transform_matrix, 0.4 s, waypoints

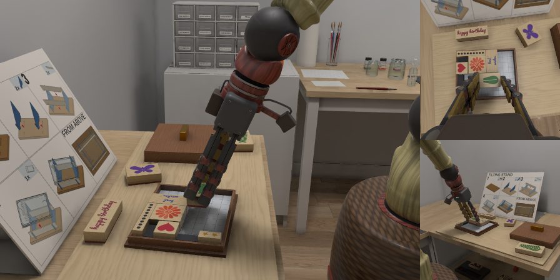R 467 121 878, 37 -2 -93, -5 -100 0, 52. Camera 388 786 1216, 9 -93 -36, -99 -11 1
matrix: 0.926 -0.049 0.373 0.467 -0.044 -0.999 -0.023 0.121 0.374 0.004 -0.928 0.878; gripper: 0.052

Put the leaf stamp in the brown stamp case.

matrix: 0.926 -0.049 0.373 0.467 -0.044 -0.999 -0.022 0.122 0.374 0.004 -0.927 0.865; gripper: 0.044
